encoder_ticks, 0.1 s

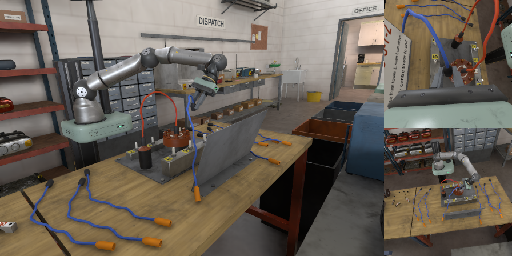R joints -50 63 -47 50 10 101 98, 586 242 253, -18 -58 -80, -96 -5 26, 21. Torso joints 589. Base. Camera 1250 -479 444, -66 69 -29, 73 68 -5
1479,2769,1514,2616,2167,3193,3159,21,589,0,0,2048

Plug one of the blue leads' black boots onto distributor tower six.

1409,2784,1462,2713,2164,3134,3236,0,590,0,0,2048
